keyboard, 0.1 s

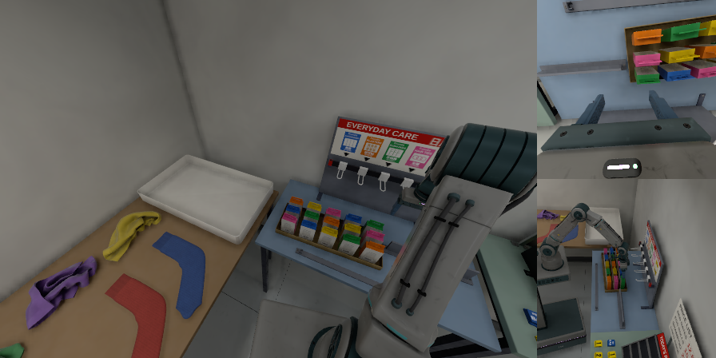R 522 587 433, 3 100 6, -91 0 42, 79. Base. Camera 816, 0 68 74, 100 0 0

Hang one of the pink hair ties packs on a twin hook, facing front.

> a20 f13 w1 k3 j1
